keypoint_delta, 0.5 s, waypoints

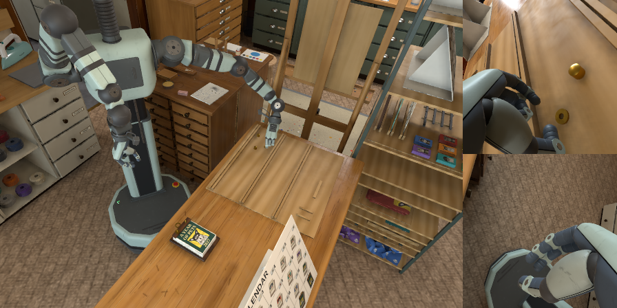R -314 785 735, 47 86 22, -78 51 -37, 14, tips 12 25 105, 20 52 105, 6 52 105, -8 34 55. L 227 1020 1100, 0 100 0, 23 0 97, 18, tips 14 -18 91, 14 -61 92, 6 -36 63, -8 -34 56. Base. Camera 1048, 3 71 71, 100 -4 0

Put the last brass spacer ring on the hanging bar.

R500500500503497502496502499m500500500r500500500 L495514504503500502501500493t500501499i500500499m500500500r500500500 B500500500
